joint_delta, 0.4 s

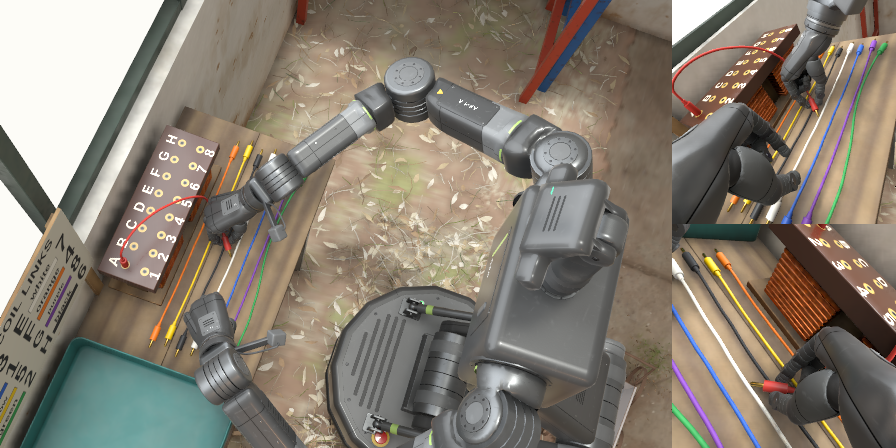R joints 70 25 -84 83 53 -46 38, 564 -13 18, -4 14 -99, 87 49 3, 1, tips 15 35 125, 16 58 126, 7 44 67, -10 41 59, -21 40 54. L joints 37 34 -24 101 67 -74 -10, 502 147 95, -4 -25 -97, -71 69 -14, 9, tips 15 -31 125, 15 -64 126, 6 -44 74, -10 -40 66, -21 -39 59. Torso joints 256. Base. Camera 341 439 1509, 1 -35 -94, -94 -32 10

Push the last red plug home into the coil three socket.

R525516497545506472526499t501513496i502487496m500501496r499502497l500501498 L500500500500500500500501t500500500i500500500m500501499r500500499l501499499 B500500500
